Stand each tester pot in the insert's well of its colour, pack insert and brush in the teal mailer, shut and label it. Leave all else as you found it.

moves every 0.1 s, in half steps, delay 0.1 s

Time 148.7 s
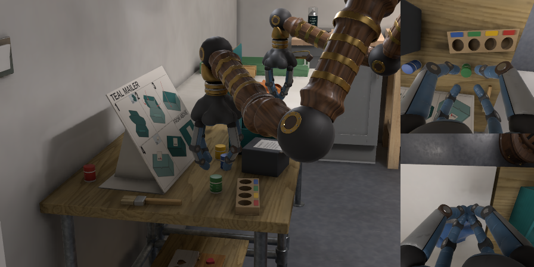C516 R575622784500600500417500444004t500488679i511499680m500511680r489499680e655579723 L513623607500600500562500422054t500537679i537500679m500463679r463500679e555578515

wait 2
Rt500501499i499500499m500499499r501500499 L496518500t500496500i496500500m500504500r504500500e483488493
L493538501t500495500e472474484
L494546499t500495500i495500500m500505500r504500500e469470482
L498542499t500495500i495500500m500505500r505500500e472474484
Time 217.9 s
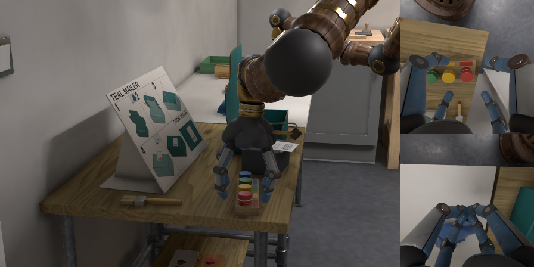C516 R575622784500600500417500444006t500486678i512499678m501512678r489498678e655579724 L529630577492599493565500424114t500567679i568500679m500433679r433500679e544537480

L502484501
L501484503
L502484505
L504488511503500499500
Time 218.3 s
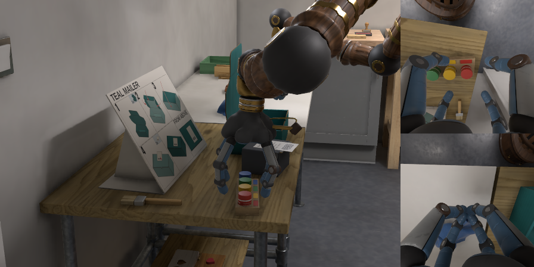C516 R575622784500600500417500444006t500486678i512499678m501512678r489498678e655579724 L529626577492599493565500424114t500567679i568500679m500433679r433500679e544536480

L504492515503500497500
L505496519502500496500
L504498521502500496500
L504500521503500497500
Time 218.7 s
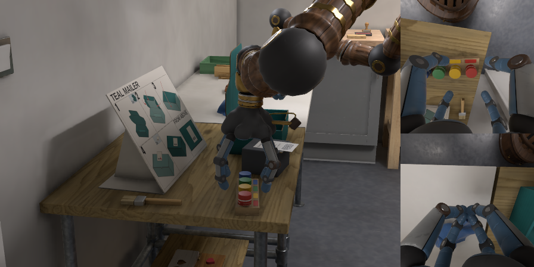C516 R575622784500600500417500444006t500486678i512499678m501512678r489498678e655579724 L530625581494600495565500424114t500567679i568500679m500433679r433500679e542537482

L505498519
L507498520503500497500
L506500522
L504500521503500497500
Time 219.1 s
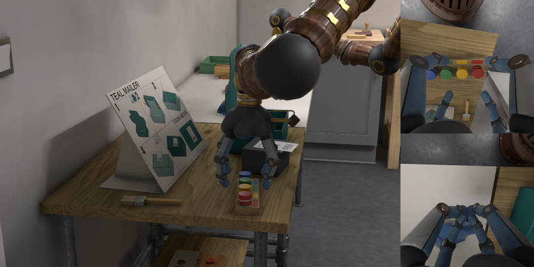C516 R575622784500600500417500444006t500486678i512499678m501512678r489498678e655579724 L530625586497600497565500424114t500567679i568500679m500433679r433500679e541539484

L505498519
L505498519503500497500
L504500521
L504500521502500496500
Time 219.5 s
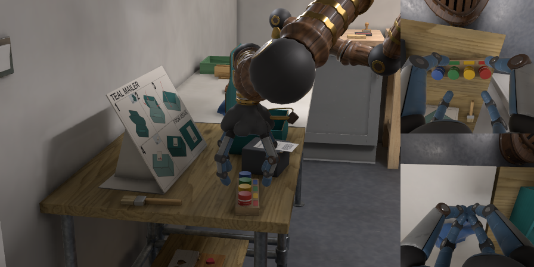C516 R575622784500600500417500444006t500486678i512499678m501512678r489498678e655579724 L531625590499600499565500424114t500567679i568500679m500433679r433500679e539542487

L504498517
hold
L502500501502500501500
hold
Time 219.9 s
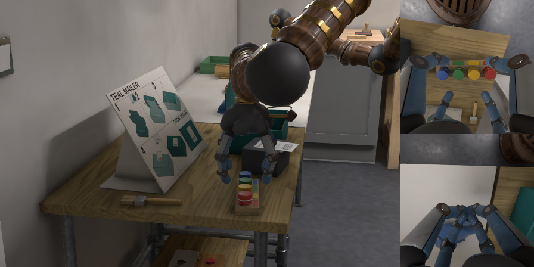C516 R575622784500600500417500444006t500486678i512499678m501512678r489498678e655579724 L531625593500600499565499424114t500567679i568500679m500433679r433500679e537543490

hold
L503498499
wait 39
L503502499m500501500r501500500
L503524499t500495500i495500500m500505500r505500500
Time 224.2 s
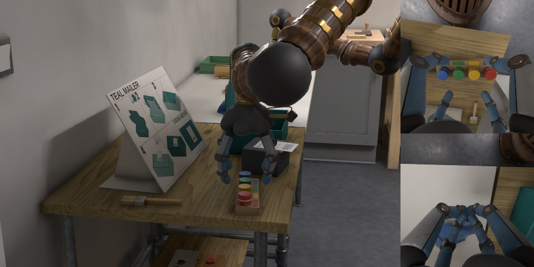C516 R575622784500600500417500444006t500486678i512499678m501512678r489498678e655579724 L531625593500600500565500424114t500567679i568500679m500433679r433500679e538543490

L503546499
L503554499500498500500t500495500i495500500m500505500r505500500
L503552499t500495500i495500500m500505500r505500500
L503540499t500495500i495500500m500505500r505500500
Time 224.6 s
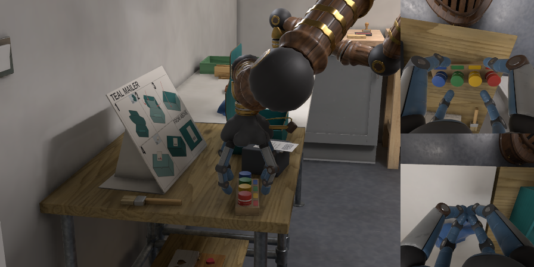C516 R575622784500600500417500444006t500486678i512499678m501512678r489498678e655579724 L532634593500600500565500424106t500562679i563500679m500437679r437500679e540546491

L503528499t500495500i495500500m500505500r505500500
L504514502t500495500i495500500m500505500r505500500
Lt500495500i495500500m500505500r505500500
Lt500495500i495500500m500505500r505500500
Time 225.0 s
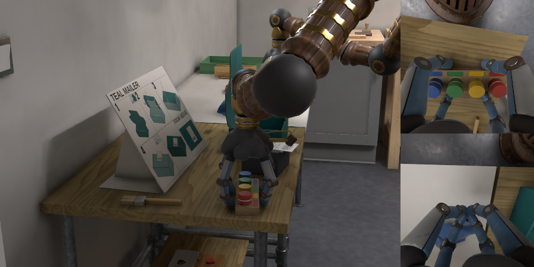C516 R575622784500600500417500444006t500486678i512499678m501512678r489498678e655579724 L532641593500600500565500424094t500557679i558500679m500443679r442500679e541549492

Lt500495500i495500500m500505500r505500500
L501498498t500501500i495500500m500505500r505500500
Lt500499500i499500500m500501500r501500500
Lt500494499i492500498m500508498r508501498
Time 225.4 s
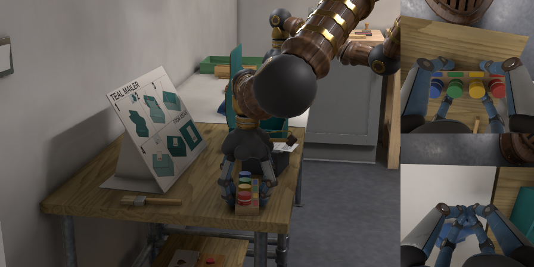C516 R575622784500600500417500444006t500486678i512499678m501512678r489498678e655579723 L532641593500600500565500424086t500553679i553500679m500448679r447499679e541549491

Lt500487496i484499495m500515495r515501495
Lt500484495i478499493m501521493r521501493
Li481498494r520502494
L502490501i483496495m504517495r519505494
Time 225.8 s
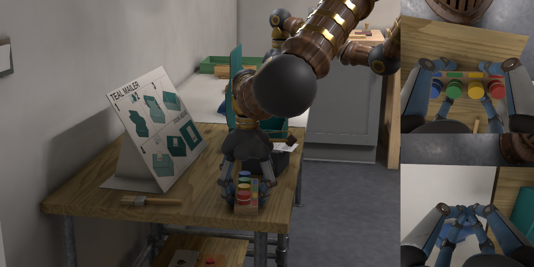C516 R575622784500600500417500444006t500486678i512499678m501512678r489498678e655579724 L532641593500600500565500424078t500549678i548503678m497451678r450497678e541549491

L502480501i486494496m506516495r517508495
L503454508i486492496m507515495r516510495
L507428520
L512416553500502500500i486491496m508515496r516511495
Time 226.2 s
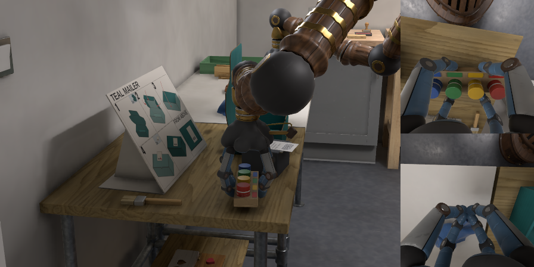C516 R575622784500600500417500444006t500486678i512499678m501512678r489498678e655579724 L532634594500600500565500424076t500549678i547504677m496453677r452495677e540548491

L516418585500504500500
L520426605500506500500i486490495m509515495r516513494
L524436611
L529452615500504500500i486489496m510515495r516514495
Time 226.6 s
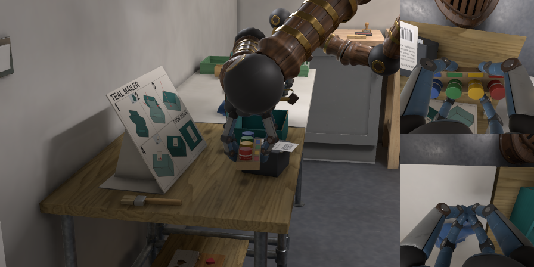C516 R575622784500600500417500444006t500486678i512499678m501512678r489498678e655579724 L536615616500600500563500422076t500549678i547504677m496453677r452496677e526553513

L533466616500506500500e451528640
L534482617i486488495m511515495r517515494e461522640
L534494617501504503500
L536500618502504501500i486487495m512515495
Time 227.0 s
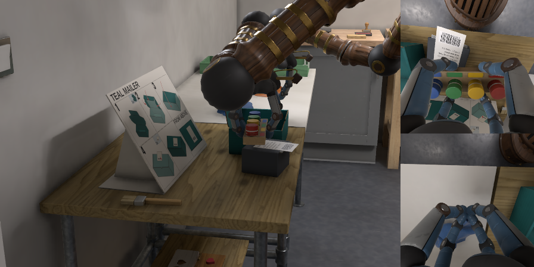C516 R575622784500600500417500444006t500486678i512499678m501512678r489498678e655579723 L542611639501600499561499421076t500549678i547503678m496453677r452496677e518557536

L534500617502504501500
L532500618504506502500e495500628
L529498619i486486495m513515495e497490623
L522498621504504502500e502484621
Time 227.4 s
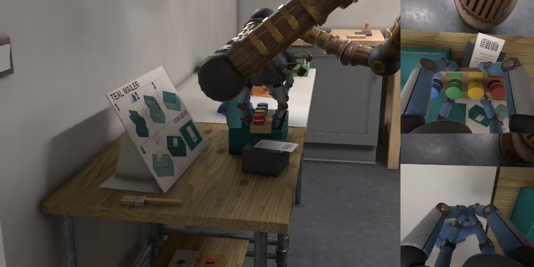C516 R575622785500600500417500444006t500486678i512499678m501512678r489498678e655579723 L549611666501600499558499418076t500549678i547503678m496453677r452496677e516560566

L514498624504504502500e507476621
L504496628504504502500m514515494e510468618
L495494628504506502500e513462612
L491504612e517468592
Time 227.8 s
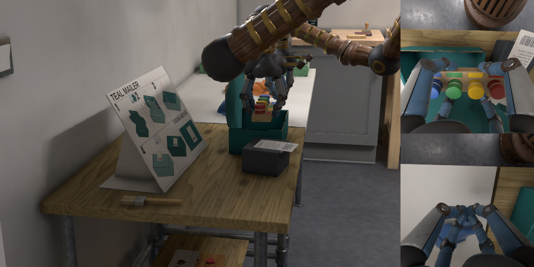C516 R575622785500600500417500444006t500486678i512499678m501512678r489498678e655579723 L552611694500600498555498417076t500549678i547503678m496453678r452496677e518555594

L492524584506502501500e520482565
L491524551506502501500
L493510517
hold
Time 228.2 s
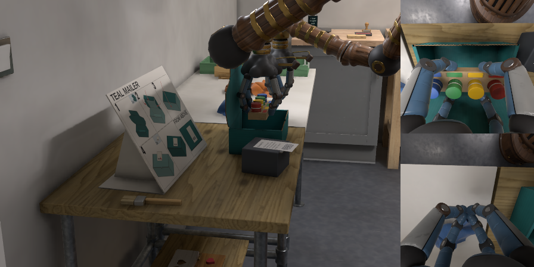C516 R575622785500600500417500444006t500486678i512499678m501512678r489498678e655579723 L551615711501600498553498415076t500549678i547503678m496453677r452496677e522550611

hold
L497498497
hold
hold
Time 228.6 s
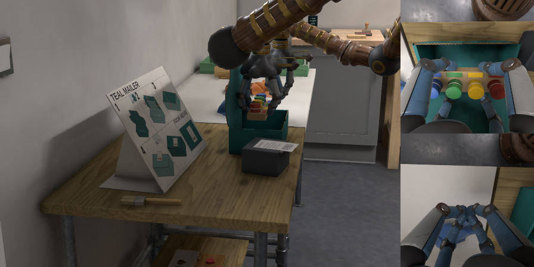C516 R575622785500600500417500444006t500486678i512499678m501512678r489498678e655579723 L551615711500600500553500415076t500549678i547503678m496453677r452496677e522550610

L495498496
hold
hold
hold
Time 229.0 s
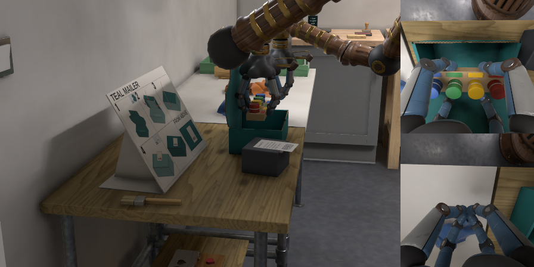C516 R575622785500600500417500444006t500486678i512499678m501512678r489498678e655579723 L550615711500600500553500415076t500549678i547503678m496453677r452496677e522550610

hold
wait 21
L500538496
L500576496500498500500
L502582496
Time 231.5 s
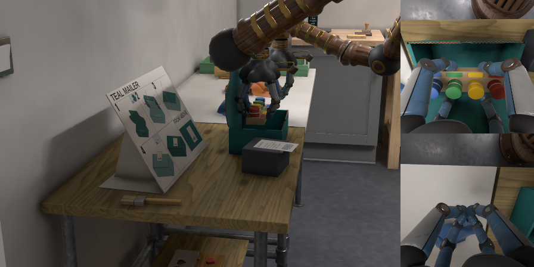C516 R575622785500600500417500444006t500486678i512499678m501512678r489498678e655579723 L550621711501600500554499416076t500549678i547503678m496453677r452496677e523551610

L499566497e515518500
L500554496e511512500
L502542496
L502530496
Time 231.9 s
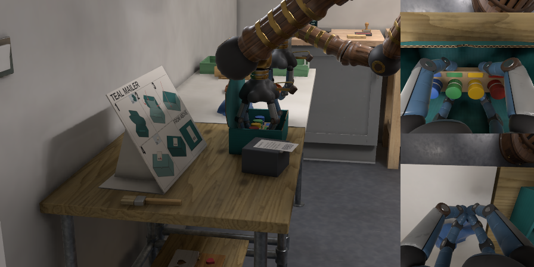C516 R575622785500600500417500444006t500486678i512499678m501512678r489498678e655579723 L550636711501600500554499416076t500549678i547503678m496453677r452496677e527556609

L499518497
L499508497
hold
hold
